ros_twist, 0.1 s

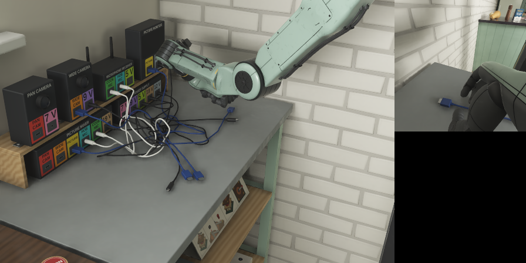R 532 -368 60, 6 -54 -84, -99 -11 0, 16, tips 22 32 128, 23 81 131, 8 52 89, -13 49 79. Base. Camera -47 1004 707, 39 -80 -46, -90 -45 2

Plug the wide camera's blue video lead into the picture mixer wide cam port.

twist: {linear: {x: -0.066, y: -0.026, z: -0.048}, angular: {x: 0.01, y: -0.03, z: -0.04}}
gripper: {position: 0.016}
thumb: {thumb_x: 0.000, thumb_y: 0.000, thumb_z: 0.000}
index: {index_x: 0.000, index_y: 0.000, index_z: 0.000}
middle: {middle_x: 0.000, middle_y: 0.000, middle_z: 0.000}
ring: {ring_x: 0.000, ring_y: 0.000, ring_z: 0.000}
cmd_vel: {linear: {x: 0.000, y: 0.000}, angular: {z: 0.00}}
